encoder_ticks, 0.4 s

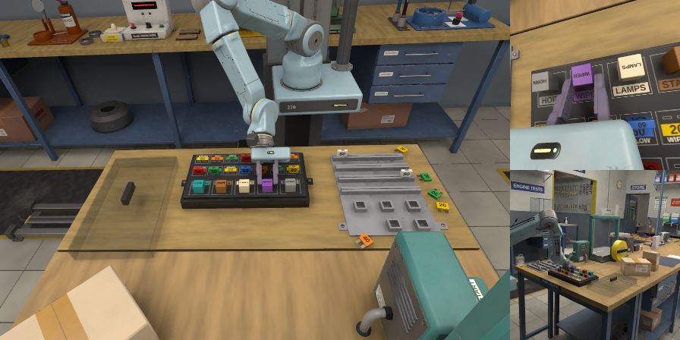R joints 54 58 41 120 12 -44 148, 615 -166 916, 82 -2 -57, -2 -100 0, 31. Torso joints 585. Base. Camera 1219 -158 1485, -75 -3 -66, 0 100 -5
2658,2711,2520,3419,2188,1550,3727,31,585,0,0,2048

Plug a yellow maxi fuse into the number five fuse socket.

2666,2641,2536,3429,2204,1606,3716,31,585,0,0,2048
